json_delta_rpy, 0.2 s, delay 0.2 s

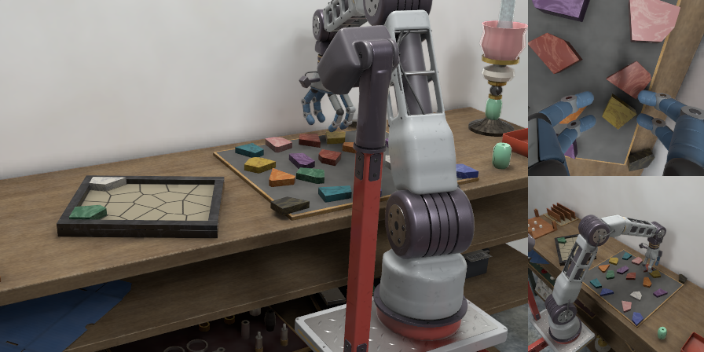R 873 -118 60, -1 1 -100, 98 21 -1, 58, tips 19 -37 137, 18 37 138, -18 38 138, -18 -38 137. Camera -587 785 620, 83 -41 -38, -44 -90 1

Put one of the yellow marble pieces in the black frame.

{"arm": {"position": {"x": 1.1, "y": -4.3, "z": -7.6}, "rotation": {"roll": -0.2, "pitch": -0.2, "yaw": 0.8}, "grip": 0.45}}
